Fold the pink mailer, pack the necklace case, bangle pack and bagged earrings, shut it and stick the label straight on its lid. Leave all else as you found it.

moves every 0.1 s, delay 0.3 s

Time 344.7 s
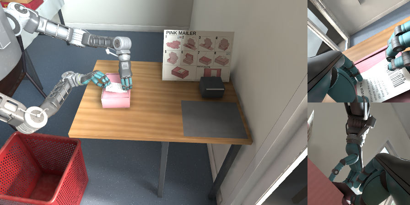C545 R438693477584542466547412505019t515528624i521563626m505561625r487560622e368684403 L462695480500600500477500597034t515478625i521430626m504429625r487428622e386666552

hold
R498500500 Lt499498499i499493500m499493502
R498499500t500498500 Li499493500
R498498499
Rt500499500 Li500493501
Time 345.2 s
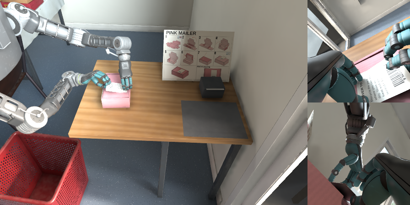C545 R438693478584542466547412505020t515527624i521562625m504562625r487563622e368684403 L462695480501600500477500597034t515478625i521429626m504429625r487428622e386666552

hold
Rt499501500 Lt499499500m499493503
hold
Rt499502500
Li501494501
R497501499t499502501
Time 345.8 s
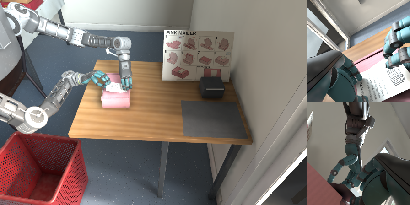C545 R438692478584542466547412505021t515526624i521562625m504562625r487563622e368683402 L462696480501600500477500597035t515478624i520428625m504428625r487428622e386666552

R497501498 Li501494502m499493504
hold
Rt499501500
Rt500503499 Lt499501500
Lt500501500i501493501m499492503
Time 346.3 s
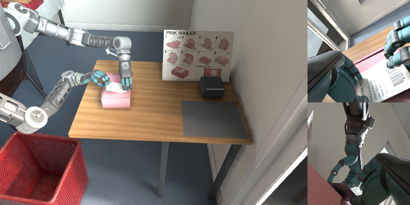C545 R437692478584542466547412505019t515528625i521562625m504562625r487563622e368684402 L462696480501600500477500597035t515478624i521428625m504428625r487428622e386666552

R497500499 Lm499491503
R495499499 Lt500501501
R493498499 Lm498491503
R492497499 Lt500502501
R491497499
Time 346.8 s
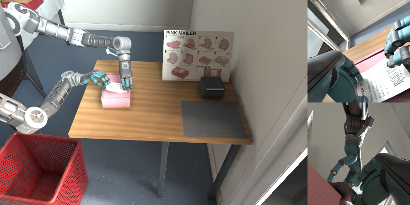C545 R437692477584542466547412505016t515531624i521562625m504562625r487563622e368684402 L462695480501600499477501597033t514477624i521429626m504429625r487428622e386666552

R490496499
R489495499 Lt501503500
R488495499
R484497498500500502500e488508497 Lt501504500i500493500
R478502496500500507500e482513494
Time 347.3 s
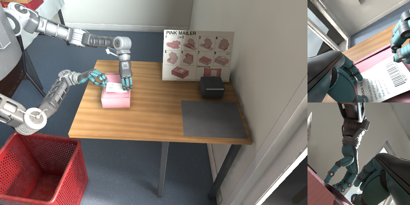C545 R433690477584542466547412505016t515532624i521562625m504562625r487563622e368684401 L462695480501600500477501597034t515477625i521428626m504428625r487428622e386666552

R475507494499500510500 Lt500503500m499491503
R477510494499500511500e484511494
R483516496499500513500e478513498 Li500496501
R491525498499500515500e478512501 Lt500498500i500499500m500498501
R499529499499500514500 Lt500493499i500503500m500501500
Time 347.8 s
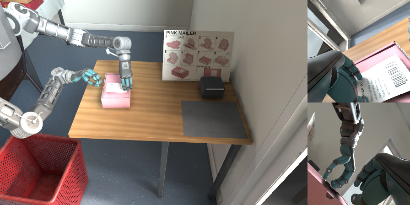C545 R425690476580549466554416506016t515532624i521562625m504562625r487563622e362688399 L462695480501600499477501597036t515478624i521426625m504428625r487428622e386666552

R504526500499500512500 Lt501491499i500505500m500502500
R506520500499500509500 Lt501490499
R508514500499500507500 Li499505500m500502500
R506509500500500504500 Lt500497499m500500501
R503503501 Lt499501500m500499500
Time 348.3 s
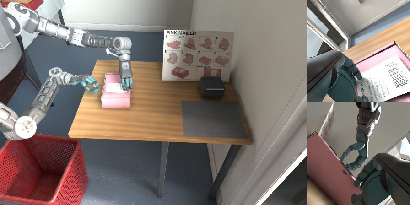C545 R421702475567566465572431508016t515532624i521562625m504562625r487563622e354693399 L462696480501600500477501597034t515477624i521427625m504429625r487428622e386666552

Lt499504500i500502500
Lt499505501i500501500m500497501
hold
Lt500505501i500500501
Lt500506501
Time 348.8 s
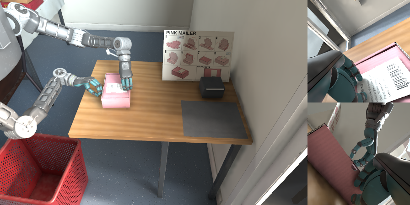C545 R424706474563569465576435508016t515532624i521562625m504562625r487563622e354693400 L462696479501600499477501597025t516471623i521429625m504431624r487428622e386666552

R497501502
hold
hold
Lt499504501
hold
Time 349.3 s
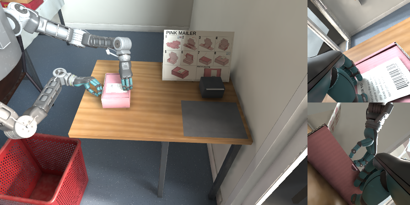C545 R424706475563569465576435508016t515532624i521562625m504562625r487563622e354693400 L462696479501600499477501597029t516474623i521429625m504431624r487428622e386666552

L496513504
L493509505504500501500
L490506505506500502500
R498501501 L489506504i500501500
L489507502t500501500m500499500
L486507501i501501500
L483507501m500498501
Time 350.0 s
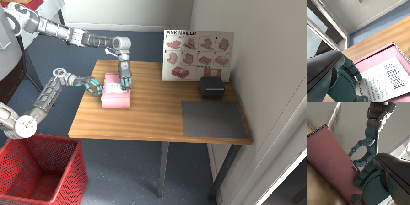C545 R424706475563569465576435508016t515532624i521562625m504562625r487563622e354693400 L460695480500600503477497597034t515477624i520428625m504429625r487428622e386666553

L480507501
L479507501
L476508500m501499501
L475508500
L475507500i501498501
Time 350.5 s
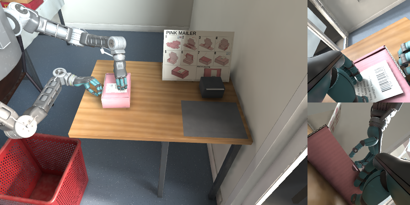C545 R424706475563569465576435508016t515532624i521562625m504562625r487563622e354693400 L453695480500600503477497597034t515478624i521430625m504428625r487428622e382668556

L477506500
L478506500
L479507500i500498500m500498501
L481507500m500497501
L483506500
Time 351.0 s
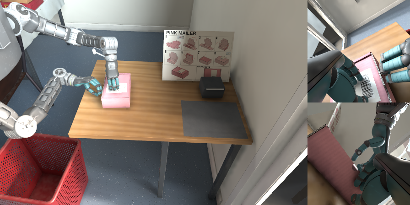C545 R424707475563569465576435508016t515532624i521562625m504562625r487563622e354693400 L444696480500600503477497597034t515478624i521429626m504429625r487428622e378669560

L489506500
hold
hold
L497506501500500501500
L497506502498500501500
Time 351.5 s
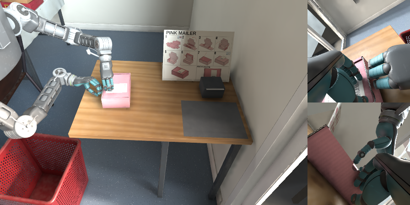C545 R424707475563569465576435508016t515532624i521562625m504562625r487563622e354693400 L437696479500600503477497597035t515478624i521428625m504428625r487428622e374670564

L497505502496500501500
L500505501497500501500i500500501
L504506501
L510506501i500501500
L516506501m500497502
L520506501501500500500m499497502
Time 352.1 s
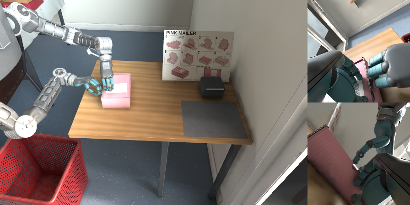C545 R424707475563569465576436508016t515532624i521562625m504562625r487563622e354693400 L437696480500600498476502597035t515478624i521427626m504428625r487428622e372671564

L522506502t497500501
L523506502
L524506502t496501501
L524506502
L523507502t494501500
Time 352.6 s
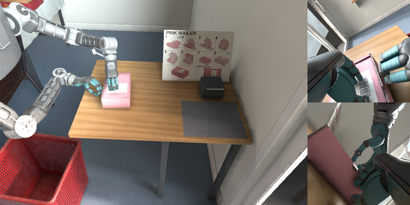C545 R424707475563569465576435508016t515532624i521562625m504562625r487563622e354693400 L446696480500600498477502597034t517478624i521428626m504429625r487428622e377670560

L521506502
L519507502m499496502
L517506502t495501500
L513507502t495501499m499496501
L510507502
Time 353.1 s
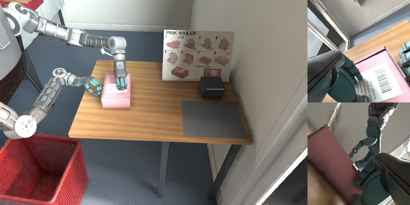C545 R424707475563569465576435508016t515532624i521562625m504562625r487563622e354693401 L457695481500600498477502597035t516478625i521428626m504429625r487428622e383667554

L506506501
L503506501
L502506501
hold
Lt497500500
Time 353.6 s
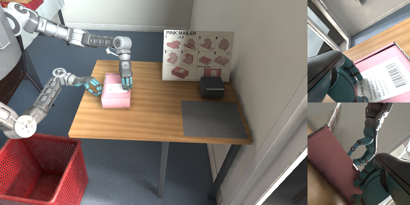C545 R424707475563569465576435508016t515532624i521562625m504562625r487563622e354693400 L462695481500600498477502597036t514479624i521428626m504428625r487428622e386666552

R499499500
R492495499 L503506501
R485489498 L505506501m500497502
R483483491 L506506501
R486477483e500500483 L505506501t498499500
R490473473500500501500e502499476 L505507501
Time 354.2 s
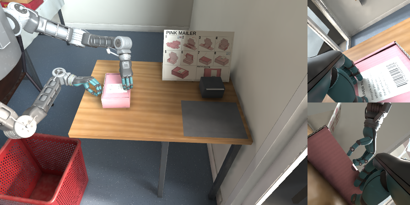C545 R422706475563569465576435508016t515532624i521562625m504562625r487563622e353693400 L463695481500600498477502597036t514479624i521428626m504427625r487428622e386666552

R493471466501499503500e501498471 L504507501
R496475458502499506500e497498463 Li499500499
R498480452504498509500e494496458 L501505501m500499500
R500484448505498511500e491494454 L500497501
R501485446505498512500e488491453 L500486501t496500501i500500501
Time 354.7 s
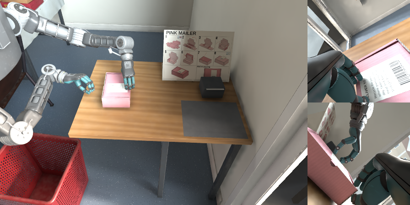C545 R416692463561572467578438508016t515532624i521562625m504562625r487563622e353693386 L465695481500600498476502597036t516478624i521428626m504427626r487428622e387665550

R502485445505497512500e487487452 L499477503500498500500t500500501m499500500
R503485445506497512500e485484452 L496476507500496500500t502500500m500502499
R506486447506498512500e487482456 L488480516500491500500
R510486449506498513500 L481482524500485500500
R513487449505497513500 L476485533501479501500
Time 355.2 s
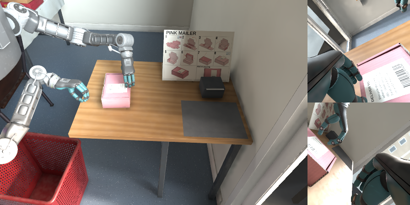C545 R416685435546586476589455508016t515532624i521562625m504562625r487563622e347688361 L465689482500600499475501597036t512478625i520428626m504426626r487428622e388663552

R513486446505497512500 L473486537501477501500
R506486442506497512500 L470487538501476501500
R497486441506497513500 L470488538501476501500t501500500
R490487443506497513500e467460459 L470488539501475502500
R488487445506497512500e465460465 L471487539500475502500
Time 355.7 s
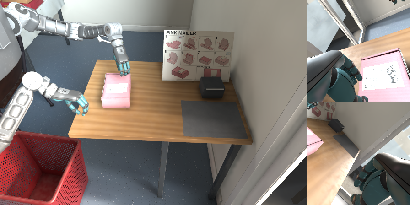C545 R421677408526596487596475509016t515532624i521562625m504562625r487563622e339675340 L453680497500600500445500584035t514478624i520428626m504428625r487428622e373662572

R493486446506497512500 L471487539500475501500
R498487450506498512500 L472488539501476501500
R501491468504499508500 L477489533501480502500
L482491526501484501500
R500500499 L484493523501486501500e476468516
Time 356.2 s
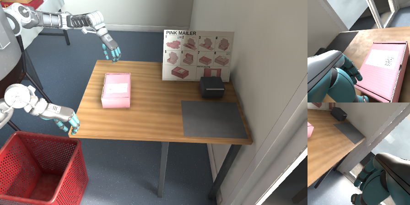C545 R417671381506600497599494513016t515532624i521562625m504562625r487563622e326659325 L439674515499600500417499555035t515478624i520428626m504428625r487428622e357654587

L486494518501489501500e480478511
L492497508
hold
L501500500500500500500
hold
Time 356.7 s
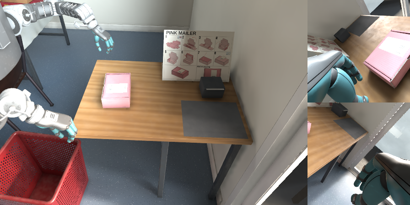C545 R417669374499600500599501514016t515532624i521562625m504562625r487563622e324655323 L428669528498600501404498529035t515478624i520428626m504428625r487428622e342638598

hold
hold
hold
R502500500 L501500500
R502500499 L502500500
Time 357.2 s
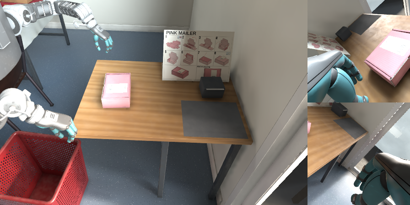C545 R417669373499600500599501514016t515532624i521562625m504562625r487563622e324655323 L428669528498600501404498528035t515478624i520428626m504428625r487428622e341637598

hold
R500500500
hold
hold
hold
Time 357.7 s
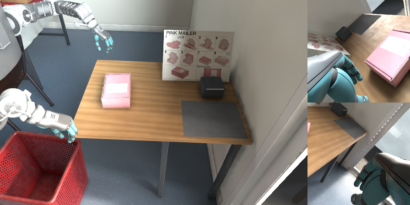C545 R418669373499600500599501514016t515532624i521562625m504562625r487563622e324655323 L428669528498600501404498528035t515478624i520428626m504428625r487428622e342638598

hold
hold
hold
hold
hold
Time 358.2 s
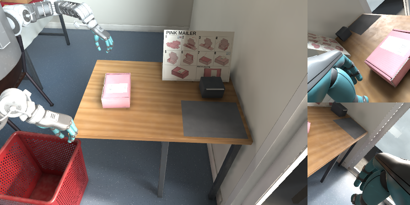C545 R418669373499600500599501514016t515532624i521562625m504562625r487563622e324655323 L428669528498600501404498528035t515478624i520428626m504428625r487428622e342638598

hold
hold
hold
hold
hold
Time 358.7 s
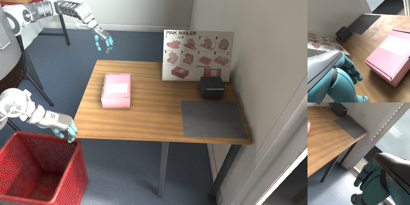C545 R418669373499600500599501514016t515532624i521562625m504562625r487563622e324655323 L428669528498600501404498528035t515478624i520428626m504428625r487428622e342638598

done
